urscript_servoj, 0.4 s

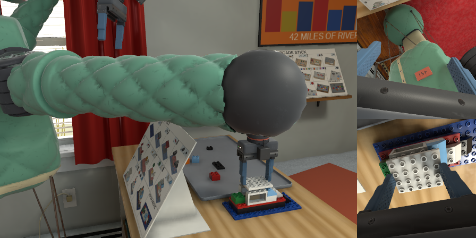R joints 102 72 -117 117 -94 74 -25, 656 -426 901, 0 0 -100, 94 -34 0, 72. L joints 142 23 -99 127 149 -65 42, 364 -90 1310, -21 -15 -97, -72 -65 26, 110. Torso joints 673. Base. Camera -42 -1020 1336, 55 79 -27, 82 -58 -2
servoj([1.7776, 1.2547, -2.0356, 2.0409, -1.6414, 1.2853, -0.4370]) # right
rq_move(87) # right
servoj([2.4824, 0.3973, -1.7208, 2.2240, 2.6019, -1.1412, 0.7250]) # left
rq_move(0) # left
set_torso([0.673])
set_base([0.000, 0.000, 0.0000])

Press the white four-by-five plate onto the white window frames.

servoj([1.7727, 1.2498, -2.0359, 2.0390, -1.6439, 1.2809, -0.4336]) # right
rq_move(110) # right
set_base([0.000, 0.000, 0.0002])
